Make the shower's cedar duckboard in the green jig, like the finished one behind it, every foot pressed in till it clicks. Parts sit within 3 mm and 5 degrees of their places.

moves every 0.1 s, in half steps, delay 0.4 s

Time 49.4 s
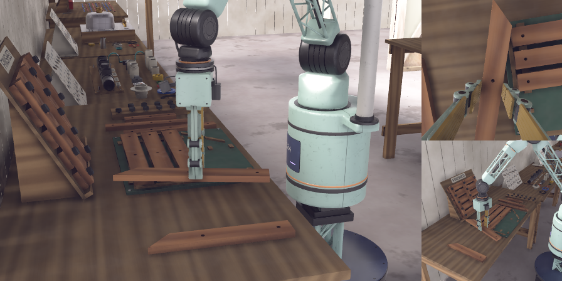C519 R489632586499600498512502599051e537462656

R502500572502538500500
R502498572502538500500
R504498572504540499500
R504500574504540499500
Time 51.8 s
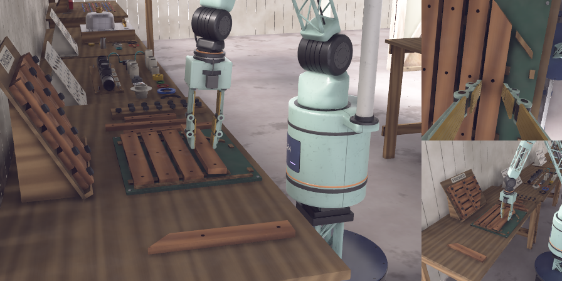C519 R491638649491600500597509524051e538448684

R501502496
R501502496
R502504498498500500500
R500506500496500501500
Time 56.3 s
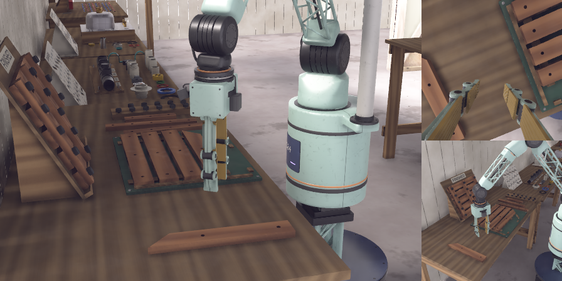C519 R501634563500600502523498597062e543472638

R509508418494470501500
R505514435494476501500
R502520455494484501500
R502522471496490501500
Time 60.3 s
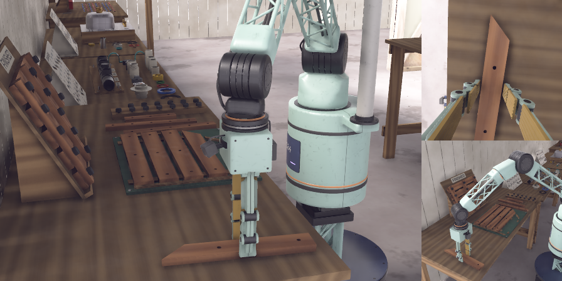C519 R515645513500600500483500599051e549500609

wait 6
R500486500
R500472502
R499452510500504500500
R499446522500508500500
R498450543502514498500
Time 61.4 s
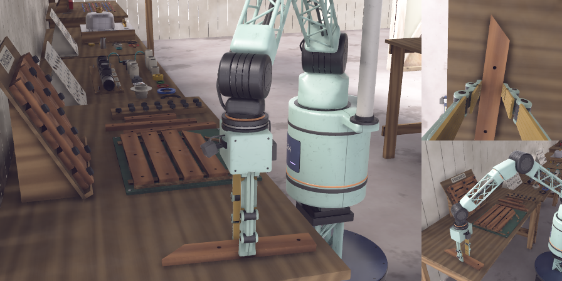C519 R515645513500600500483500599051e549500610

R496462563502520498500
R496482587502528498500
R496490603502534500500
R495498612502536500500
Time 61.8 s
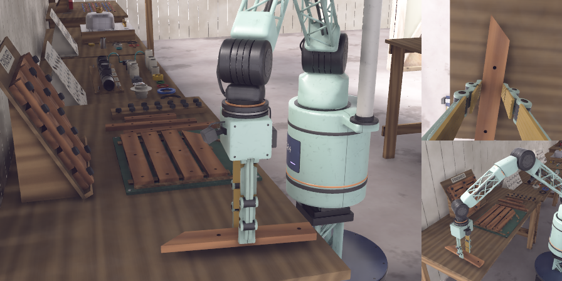C519 R515635516499600499487501599051e550492615

R495498614504536499500
R496500616506536497500
R495498614506536497500
R493500614506536499500
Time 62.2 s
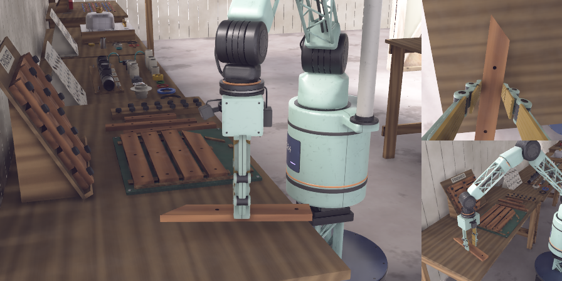C519 R514632534500600498508502600051e550478628

R495498614504536499500
R495500614504536499500
R495500614506536499500
R495500614506538499500
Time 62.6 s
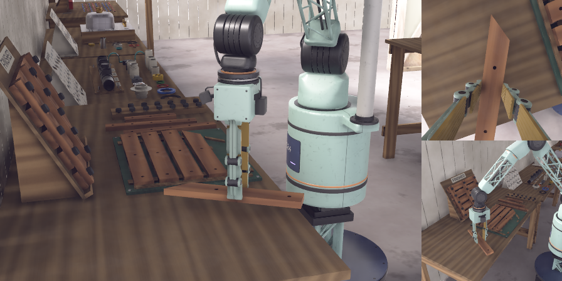C519 R513632558500600498533502594051e550467641

R495498614506536499500
R495498614504536499500
R495500614504536499500
R493500614504538499500
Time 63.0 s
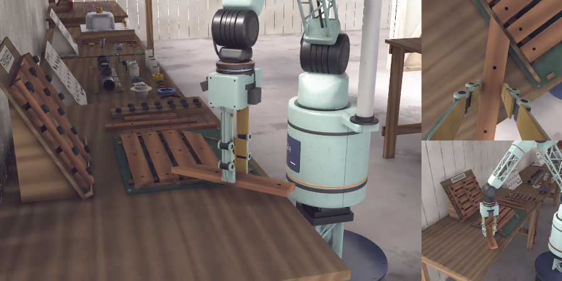C519 R512632581500600498557502582051e550459654

R493500614504536499500
R495500598504530501500
R498500557504518501500
hold
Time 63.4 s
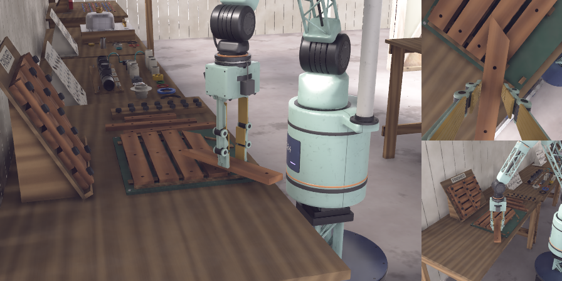C519 R511632605500600498576502564051e549451667

hold
hold
hold
hold
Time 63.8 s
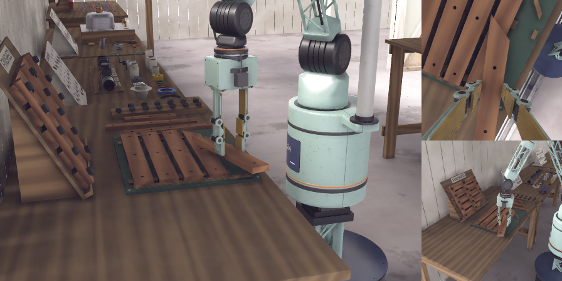C519 R511632621499600498587502549051e549448674

hold
Re493494491
Re488488484
Re487486480
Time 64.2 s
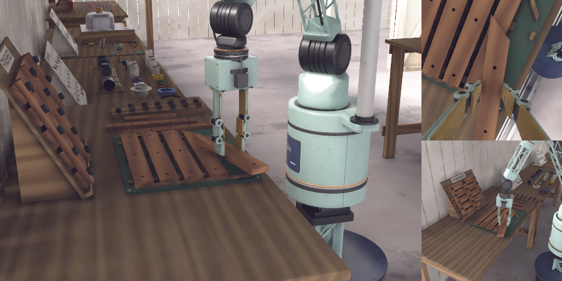C519 R511632621499600500587501550051e549449673

hold
hold
hold
hold
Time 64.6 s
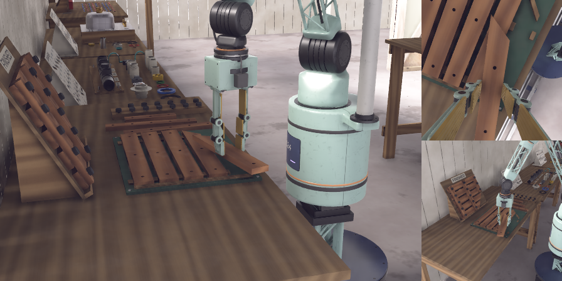C519 R511632621499600500587501550051e547447671

hold
R498498502
R499500510500504500500
R499502522500508498500
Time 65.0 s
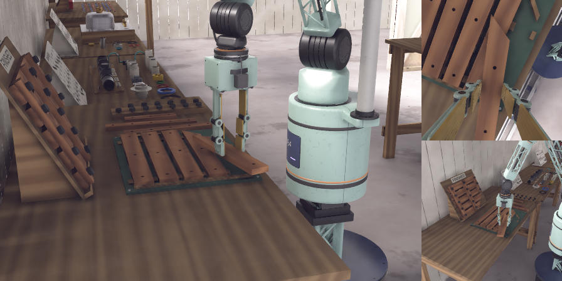C519 R511632621499600500587501550051e547446671

R497506541500514500500
R494508557500518500500
R496508571501522504500
R494508577503524506500
R498510571503522508500
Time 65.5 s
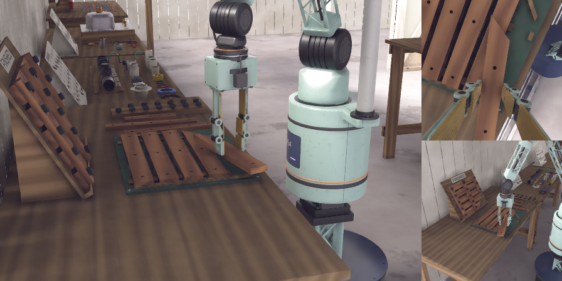C519 R510633624499600499588501547051e546446673

R498512557503518510500
R499514538503512510500
R501514522503508510500
R501512508
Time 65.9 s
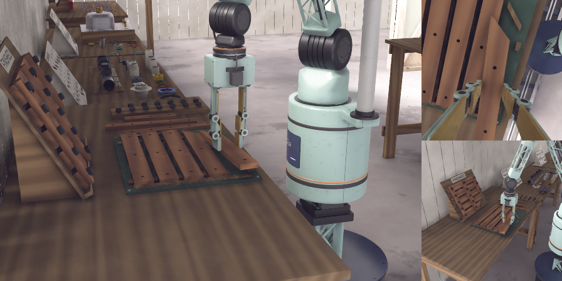C519 R509634638497600499595503532051e545443679

R502508500
R500504500500500500500
R500502500
hold
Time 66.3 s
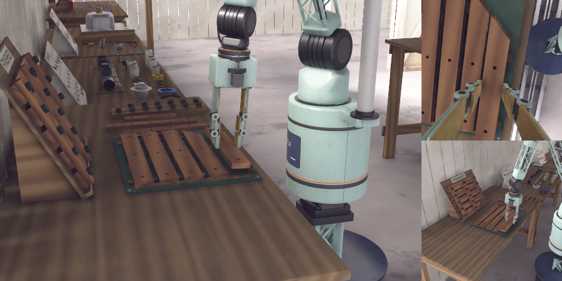C519 R509638646491600500597509524051e545444678

hold
R500506500
R502512500
R502514498
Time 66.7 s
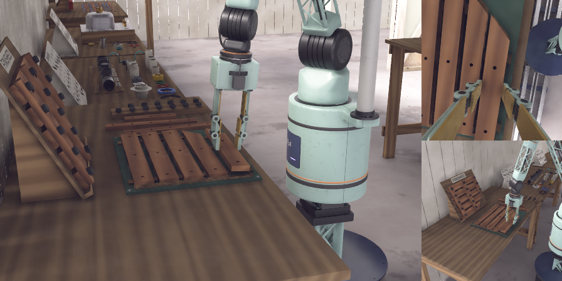C519 R509638646490600500597509524051e545444678

R502510498
R501504496
R501502496498500498500
R500502498
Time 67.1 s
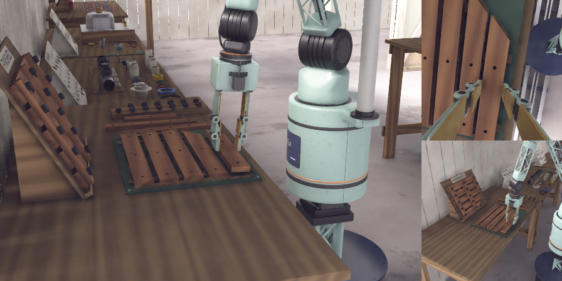C519 R510640645491600500597509524051e544445676

R500504498496498499500
R504504499
R506500501
R502502502499500496500
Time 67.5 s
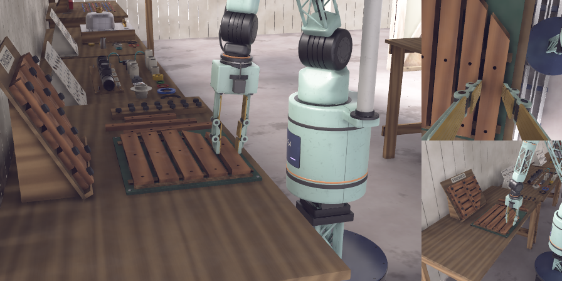C519 R510641645491600500597509524051e543446676

R500504500501500492500
R498506500504500485500
R498508500503500490500
R498506500502500498500
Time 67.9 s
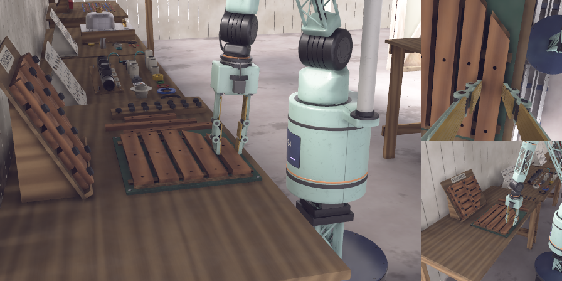C519 R510642645491600498597509524051e543446676

R500502500500500502500
hold
R502502500
R502502500500500500510
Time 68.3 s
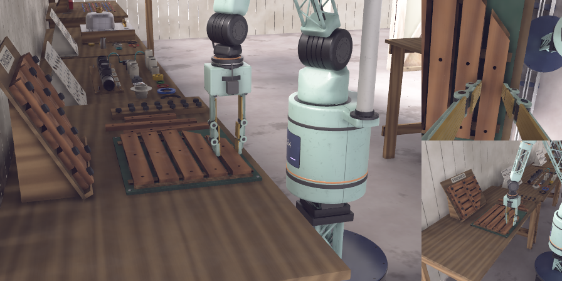C519 R510643645500600500597500524051e538448675

R500502500500500500505
hold
hold
R500500500
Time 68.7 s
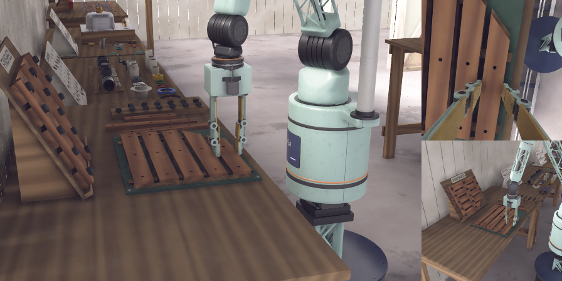C519 R510643645500600500597500524051e538448675

hold
hold
hold
R500496500e495494497
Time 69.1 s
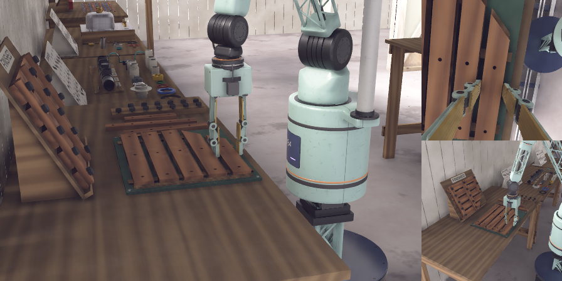C519 R510643645500600500597500524056e538448675

R500482500e495480497
R500468500e496466499
R500464500e498464500
R500472500e498472500
hold
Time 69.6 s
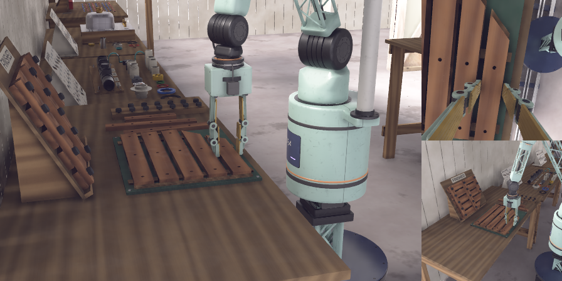C519 R510641645500600500597500524056e538446675

hold
hold
hold
hold
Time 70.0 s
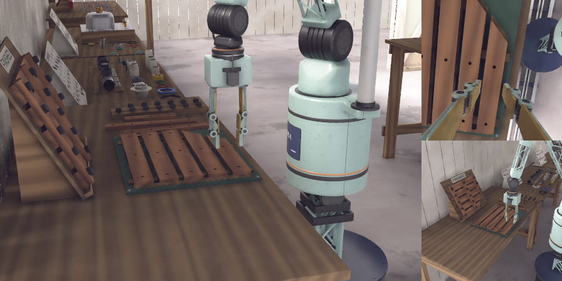C519 R510636645500600500597500524056e538440675

R495496505500496500500
R491492511500492500490
R483490523498484500500
R476492534498478500500
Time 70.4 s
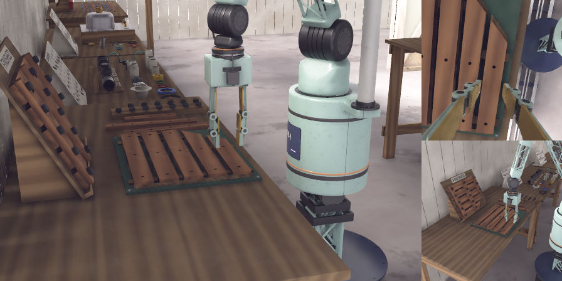C519 R510636645500600500597500524056e538440675

R468496547500470500500
R463498554502464500500
R459500558502460500500
R458500560502460502500
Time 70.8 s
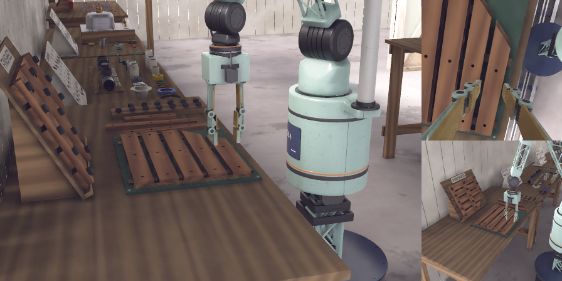C519 R507634649500600499594500534047e536439679

R458502560502460502500
R457502558502460502500
R457500558502460502500
R457500558503460504500
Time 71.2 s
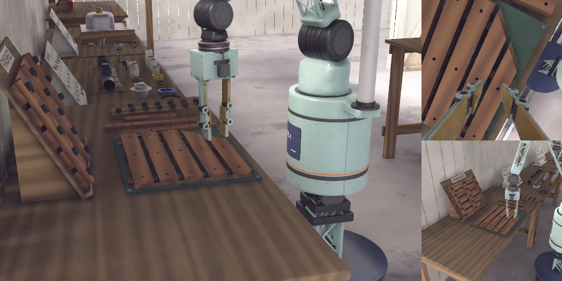C519 R499634661501600498581500558046e531439687

R457500558503460504500
R457502558505460503500
R458500560504460501500
R460500560502460502500
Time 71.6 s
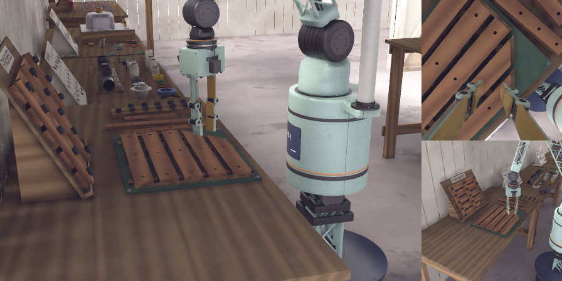C519 R490634672501600498561501579046e525439695

R458502560502460502500
R459502558505460503500
R457502556505460503500
R459500558502460502500
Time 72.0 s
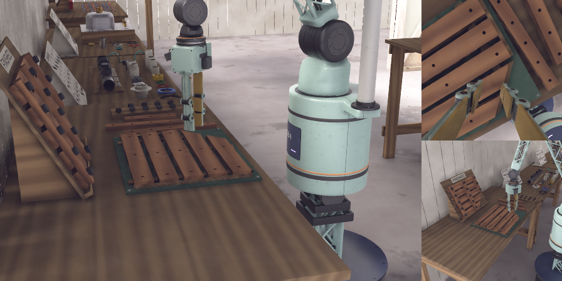C519 R482634684501600498536501593046e520439703

R458500560502460502500
R457500558502462502500
R461500554505464503500
R465502551504466501500
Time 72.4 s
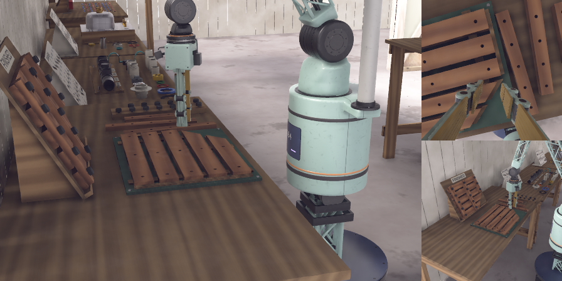C519 R473634696501600498508502600046e515440711

R471506540504472501500
R474512532502478502500
R485518522502484502500
R492522515502490502500
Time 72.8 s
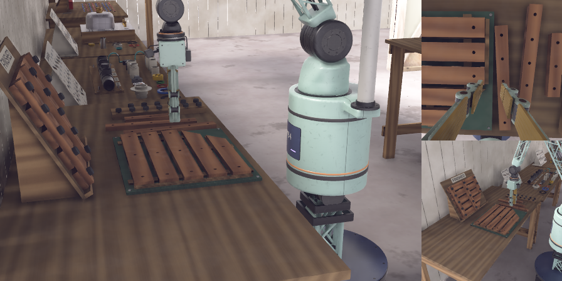C519 R465634708501600498482502598046e511442719

R495520505
R498516500
R500508500
hold
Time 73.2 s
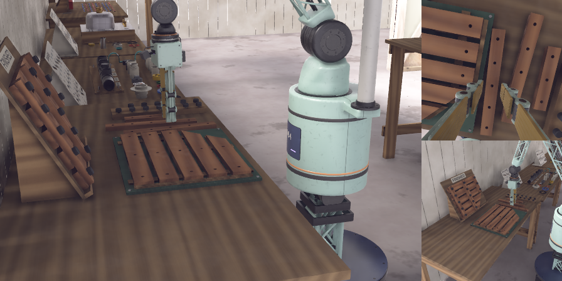C519 R461638713501600499469502595046e506444721

hold
hold
R506504499
R510508497
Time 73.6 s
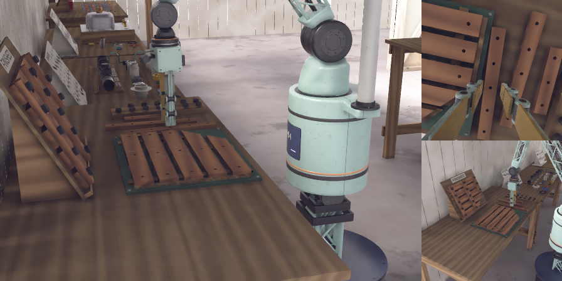C519 R461640713501600499469501595046e504446721

R508514497
R504518499
R502520500
R500516500
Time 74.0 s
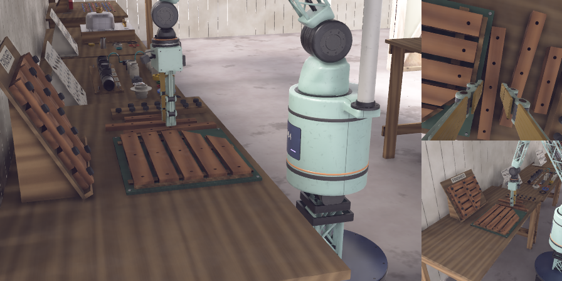C519 R462641713500600500469501595046e504446720

R500512500
hold
R500502500
hold
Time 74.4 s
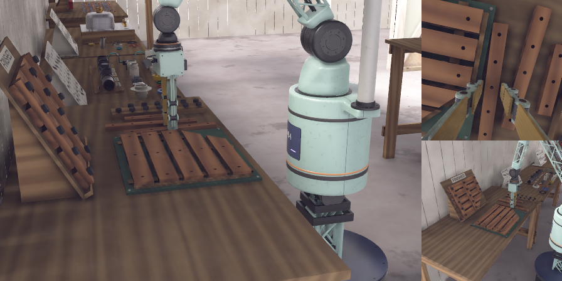C519 R463644713500600500469501595046e501448720

R500500500500500502460
R500500500500500502460
R500500500500500500460
hold
R500500500500500500464
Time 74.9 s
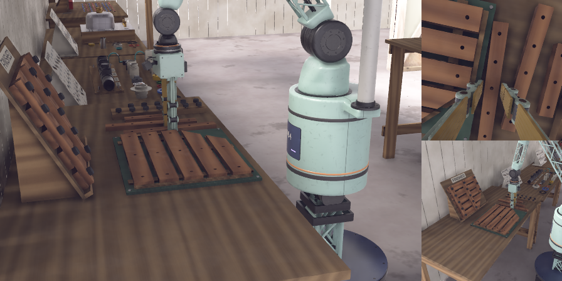C519 R463645713500600500469501595046e500449720

hold
hold
hold
R500486500
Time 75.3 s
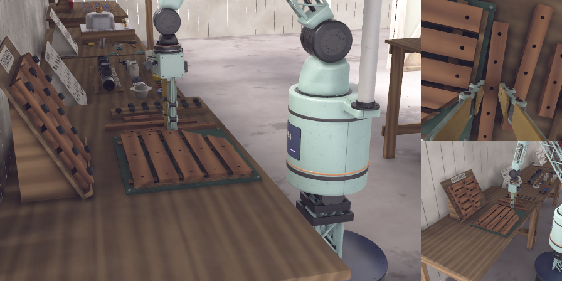C519 R463645713500600500469500595035e500449720

R500470498
R503450492
R505440479
R508444458
R512458438
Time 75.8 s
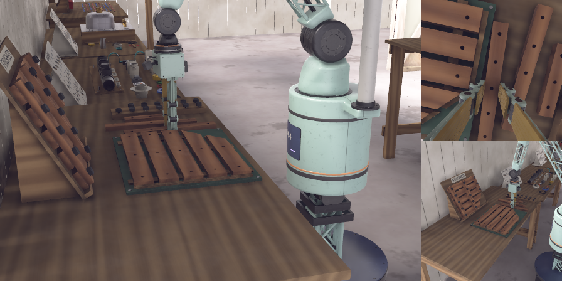C519 R463643713500600500469500595035e503447720

R517480417500502498500
R523492402
R524500392
R523502390
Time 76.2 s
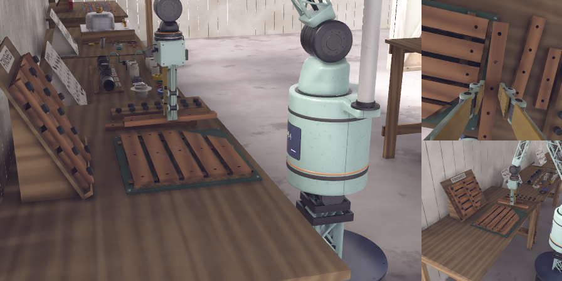C519 R464632707499600500469500595035e514440717

R523500390496502499500
R523502390
R525500390
R523500390494502499500
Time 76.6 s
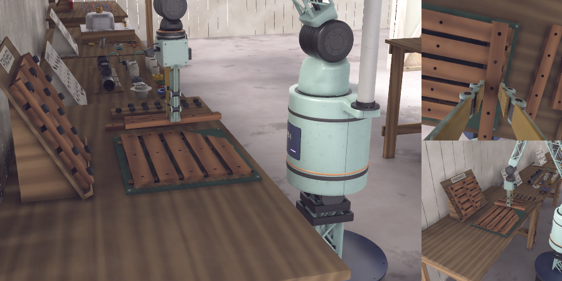C519 R468630687499600502470498595035e518440703

R525500390
R523502390
R523502390
R523502390496502499500
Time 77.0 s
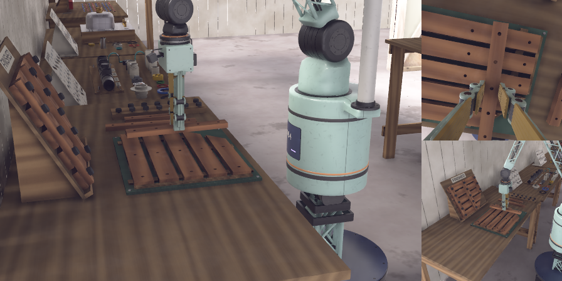C519 R473630664499600502471498596035e522442690

R525500390
R523502390
R522502396
R520502406494502499500
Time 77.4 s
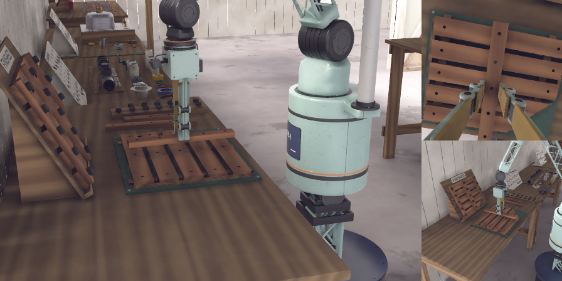C519 R477630642499600502472498596035e526445678

R516506425
R512512440
R506520459
R505526475
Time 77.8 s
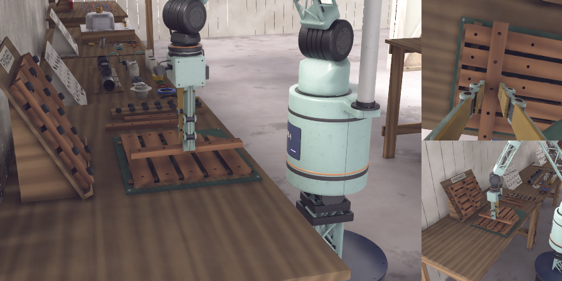C519 R482630620499600502473498596035e529449666

R501524490
R499516496
hold
hold
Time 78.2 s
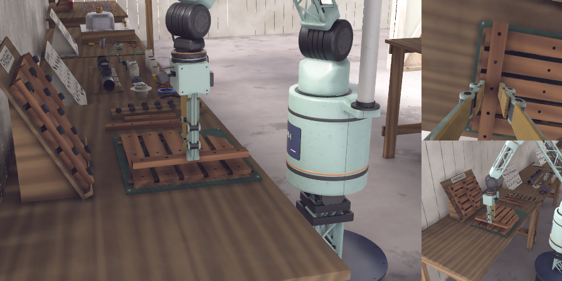C519 R484633609500600501474499597035e529452660

R500500502
hold
hold
hold
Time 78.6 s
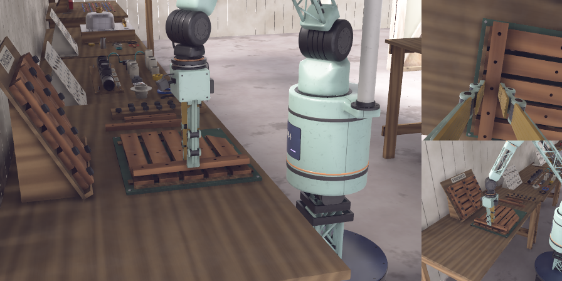C519 R484636608500600499474501597035e528453659

R500506498502502500500
R500510498
R502512500500504500500
R502508500
R500506500
R500508500
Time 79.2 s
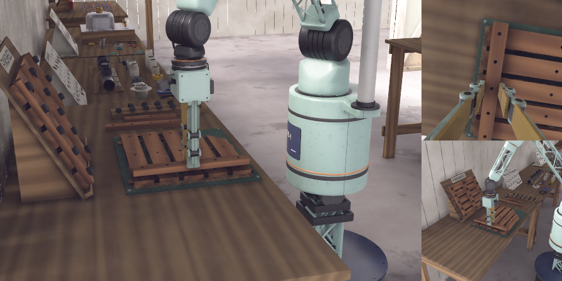C519 R484637608500600500475500597035e527454658

hold
hold
R500502500500500500511
hold
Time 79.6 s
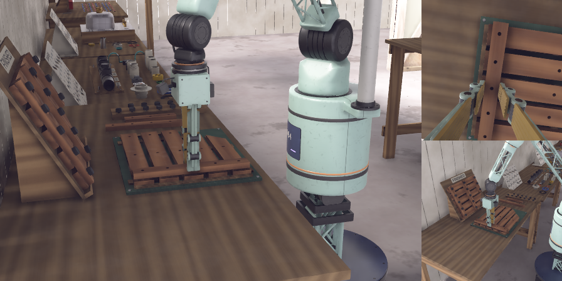C519 R484639608500600500476500597035e527455657

hold
hold
hold
hold
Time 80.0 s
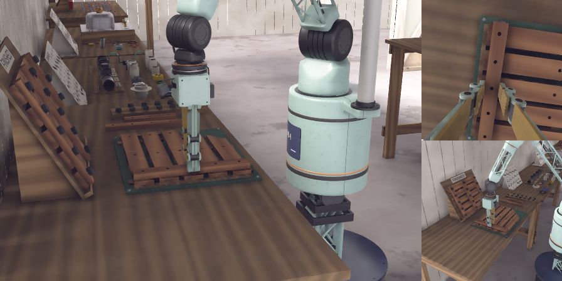C519 R485639608500600500476500597045e526455657

R500494500
R498486502
R495478511
R493476521
R486478542
R477484566500502500500
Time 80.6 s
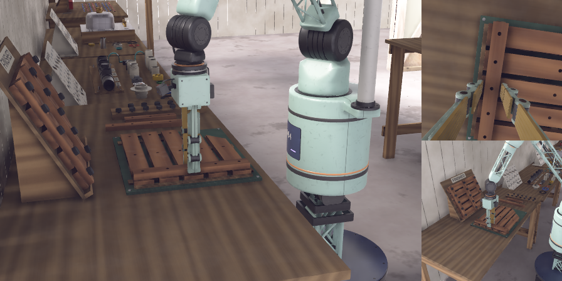C519 R485638608500600500476500597046e527454658

R470490589
R463498602
R463500610502502500500
R461500612
